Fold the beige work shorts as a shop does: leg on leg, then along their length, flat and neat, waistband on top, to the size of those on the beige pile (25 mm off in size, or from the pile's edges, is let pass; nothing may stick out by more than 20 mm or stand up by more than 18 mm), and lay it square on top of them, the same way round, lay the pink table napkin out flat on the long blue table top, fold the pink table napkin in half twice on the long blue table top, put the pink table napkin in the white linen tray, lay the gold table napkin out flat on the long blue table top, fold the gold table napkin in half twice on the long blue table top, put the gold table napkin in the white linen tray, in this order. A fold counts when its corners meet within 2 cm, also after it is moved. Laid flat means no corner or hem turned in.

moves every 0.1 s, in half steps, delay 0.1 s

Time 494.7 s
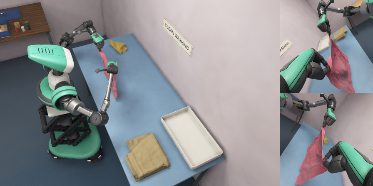C551 R449786537497597525486475596000t514543623i517553624m507545562r490543556l478541551e438796439 L420786599515597482436524573000t512457623i517448624m506455563r490457556l478458551e340798651

hold
hold
hold
hold
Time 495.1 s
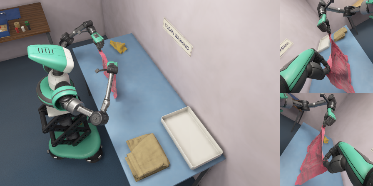C551 R449786537497597525486475596000t514543623i517553624m507545562r490543556l478541551e438796439 L420786599515597482436524573000t512457623i517448624m506455563r490457556l478458551e340798651

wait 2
R500500500 L500500500
R502506500 L500504500
R504512500498498500500 L502512502
R506520502 L506520504
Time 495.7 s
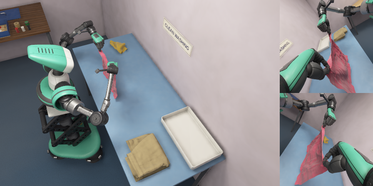C551 R450787537497597524486475596000t514543623i517553624m507545562r490543556l478541551e438796439 L420787599516597482436524573000t512457623i517448624m506455563r490457556l478458551e340798651

R510526505 L510526505
R516532507498500498500 L517532509502500500500
R521536509 L519536511
R521536511498500500500 L521536511
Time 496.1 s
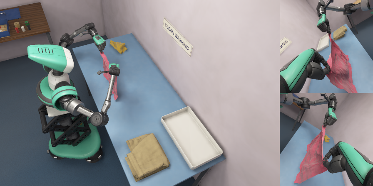C551 R452793538497597523485477596000t514543623i517553624m507545562r490543556l478541551e438798439 L423793600515597483437523574000t512457623i517448624m506455563r490457556l478458551e339800651

R523536511498500500500 L521536511502500502500
R525534510498500500500 L525534510
R527532512498500500500 L527532512502500502500
R527530514498500498500 L529530512
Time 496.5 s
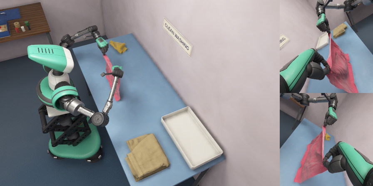C551 R457800540496598521485478596000t514543623i517553624m507545562r490543556l478541551e439801441 L428800603514598483436522574000t512457623i517448624m506455563r490457556l478458551e340803651

R529528514498500498500e507502512 L529528514
R531528514 L531528514502498502500
R531524514498500500500 L531526514e518502497
R531526514 L531526514502500500500e514500497
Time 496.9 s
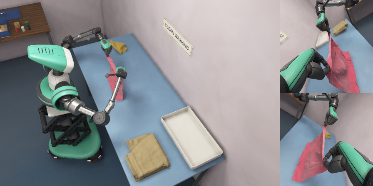C551 R464806543497598520484480597000t514543623i517553624m507545562r490543556l478541551e440802443 L435806606513598484436520574000t512457623i517448624m506455563r490457556l478458551e344805650

R531526514 L531526516502500500500
R531526516498500498500 L531526516
R531524516 L531524516
R531524516 L533524514502500500500
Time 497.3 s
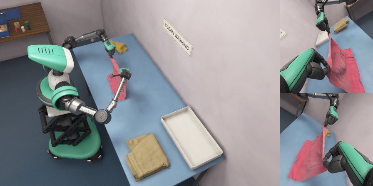C551 R470811546497598519484481597000t514543623i517553624m507545562r490543556l478541551e442804448 L440811609513598485436520574000t512457623i517448624m506455563r490457556l478458551e348806650

R533524514498502500500 L533524514502500502500
R533524514 L533524514
R533524516498500498500 L531524516
R531524516 L531524516502500500500
